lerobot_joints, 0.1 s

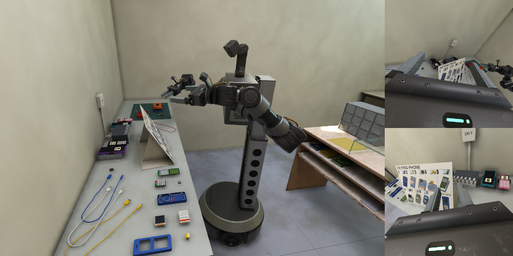R joints 55 33 -29 123 -67 -29 -84, 580 -92 301, 63 70 -33, 74 -67 -2, 40. L joints 109 120 -64 126 -40 27 -65, 350 519 482, 91 -41 -11, -38 -90 20, 110. Torso joints 725. Base. Camera 212 1333 696, 10 -91 -41, -99 -11 2
{"right_j1.pos": 55.4, "right_j2.pos": 32.8, "right_j3.pos": -29.4, "right_j4.pos": 123.4, "right_j5.pos": -66.9, "right_j6.pos": -28.9, "right_j7.pos": -83.6, "right_grip.pos": 36, "left_j1.pos": 108.7, "left_j2.pos": 120.3, "left_j3.pos": -64.2, "left_j4.pos": 125.6, "left_j5.pos": -40.2, "left_j6.pos": 27.2, "left_j7.pos": -65.0, "left_grip.pos": 100, "t1.pos": 724.5, "forward.pos": 0.0, "left.pos": 0.0, "turn_left.pos": 0.0}

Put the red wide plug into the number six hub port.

{"right_j1.pos": 54.3, "right_j2.pos": 30.7, "right_j3.pos": -32.0, "right_j4.pos": 122.4, "right_j5.pos": -68.9, "right_j6.pos": -40.2, "right_j7.pos": -79.5, "right_grip.pos": 36, "left_j1.pos": 108.7, "left_j2.pos": 120.4, "left_j3.pos": -64.4, "left_j4.pos": 125.6, "left_j5.pos": -40.1, "left_j6.pos": 27.2, "left_j7.pos": -65.2, "left_grip.pos": 100, "t1.pos": 725.3, "forward.pos": 0.0, "left.pos": 0.0, "turn_left.pos": 0.0}
